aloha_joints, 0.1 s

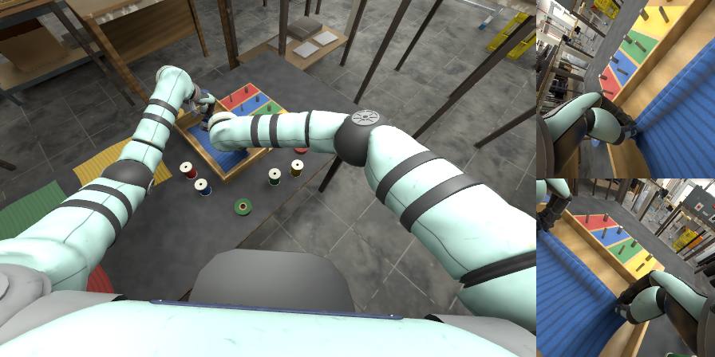R joints 86 3 -88 63 78 -94 156, 518 116 44, 0 24 -97, 80 -59 -14, 0, tips 14 34 103, 18 45 105, 7 44 105. L joints 52 23 -7 58 55 -82 -9, 657 259 44, -1 25 -97, -80 58 15, 0, tips 14 -33 104, 18 -42 106, 4 -36 103. Torso joints 221. Base. Camera 142 5 583, 44 3 -90, 5 -100 -1
[0.905, 0.400, -0.123, 1.019, 0.959, -1.439, -0.156, 0.00, 0.014, -0.033, 0.104, 0.018, -0.042, 0.106, 0.004, -0.036, 0.103, 1.504, 0.047, -1.532, 1.097, 1.355, -1.646, 2.726, 0.00, 0.014, 0.034, 0.103, 0.018, 0.045, 0.105, 0.007, 0.044, 0.105, 0.221, 0.000, 0.000, 0.000]

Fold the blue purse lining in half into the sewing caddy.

[0.932, 0.383, -0.137, 0.952, 0.935, -1.381, -0.185, 0.00, 0.018, -0.065, 0.085, 0.014, -0.017, 0.091, 0.005, -0.028, 0.098, 1.487, 0.055, -1.537, 1.075, 1.329, -1.611, 2.696, 0.00, 0.018, 0.063, 0.087, 0.016, 0.023, 0.093, 0.004, 0.034, 0.099, 0.221, 0.000, 0.000, 0.000]
